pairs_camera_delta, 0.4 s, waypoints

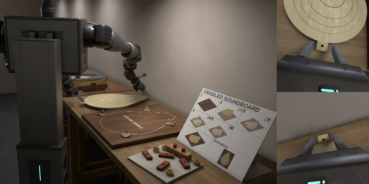R 59 13 2084, 58 67 46, 41 24 -88, 62. L -391 50 1881, 52 73 44, 41 24 -88, 62. Base. Camera 593, 4 -97 -26

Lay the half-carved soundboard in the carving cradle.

R: position x=+5 y=+13 z=+6 rotation rx=+0.1 ry=-0.1 rz=+0.0 | L: position x=+6 y=+13 z=+6 rotation rx=+0.1 ry=+0.0 rz=-0.1 | base forward=+0 left=+0 turn_left=+0.0
